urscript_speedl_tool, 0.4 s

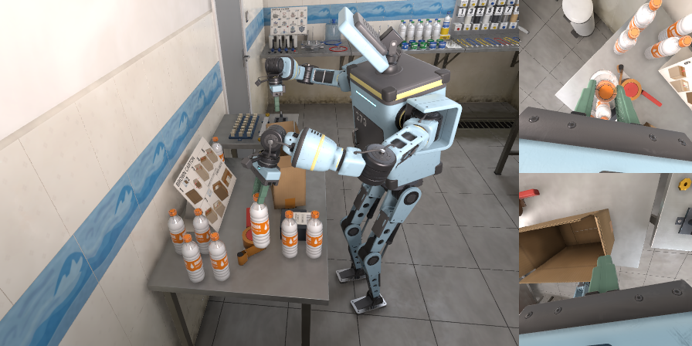R 43 669 1549, 2 98 -17, -12 17 98, 0. L -50 673 858, -29 95 -15, -42 1 91, 31. Base. Camera 1044, -4 56 83, 100 7 0

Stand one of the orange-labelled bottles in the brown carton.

speedl(in_tool([0.000, 0.000, 0.000, 0.00, 0.00, 0.00]), a=5) # right
rq_move(254) # right
speedl(in_tool([0.016, 0.067, -0.218, -0.06, 0.00, 0.15]), a=5) # left
rq_move(207) # left
set_base([0.000, 0.000, 0.000])
